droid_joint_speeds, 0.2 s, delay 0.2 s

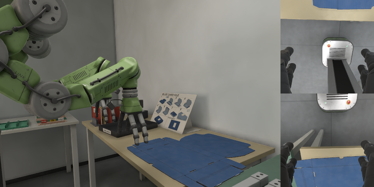R joints -16 -50 89 73 121 147 46, 370 -113 176, 0 0 -100, 0 100 0, 126, tips 18 -74 147, 18 74 147, -18 74 147, -18 -74 147. L joints -9 -57 95 78 112 158 -149, 356 156 211, 0 0 -100, 0 -100 0, 126, tips 18 74 147, 18 -74 147, -18 -74 147, -18 74 147. Torso joints 756. Base. Camera 58 -739 388, 49 87 -7, 87 -50 -4

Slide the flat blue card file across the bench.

[-0.01, -0.03, 0.06, 0.00, -0.06, 0.07, -0.04, 0.00, 0.000, 0.000, 0.000, 0.000, 0.000, 0.000, 0.000, 0.000, 0.000, 0.000, 0.000, 0.000, 0.01, -0.04, 0.07, -0.01, -0.04, 0.05, -0.05, 0.00, 0.000, 0.000, 0.000, 0.000, 0.000, 0.000, 0.000, 0.000, 0.000, 0.000, 0.000, 0.000, -0.037, 0.000, -0.003, 0.00]
